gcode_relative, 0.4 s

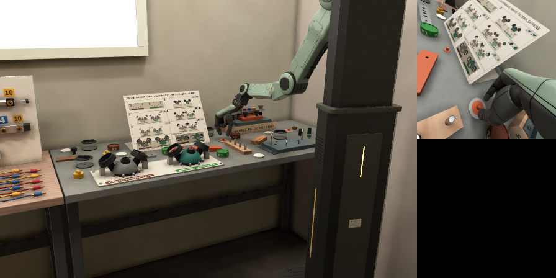R 650 296 42, 0 0 -100, 61 80 0, 12, tips 19 35 149, 20 78 150, 8 52 89, -13 48 80. Base. Camera -1286 729 568, 95 -17 -27, -18 -98 0

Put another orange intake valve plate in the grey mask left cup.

G91 G1 X0.5 Y1.2 Z-5.1 A0.0 B0.0 C0.0 S11.5
